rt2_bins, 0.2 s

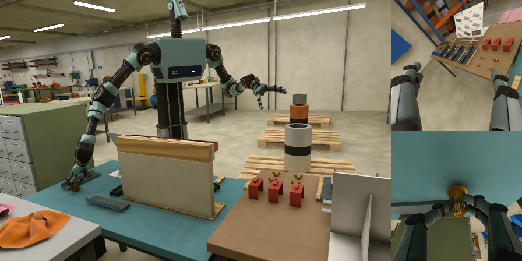R 23 -677 50, -47 -24 -85, 46 -89 0, 25, tips 0 -20 145, 12 20 146, -12 25 146. L 536 286 426, 91 -14 -39, -34 -78 -52, 126, tips 0 75 145, 12 -74 147, -12 -74 147. Base. Camera 1501 -826 614, -82 52 -23, 55 84 -6

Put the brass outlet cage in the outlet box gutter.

0 128 127 143 128 128 128 234 128 129 128 128 127 128 128 127 127 128 128 128 128 128 128 0 128 128 128 128 128 128 128 128 128 128 128 128
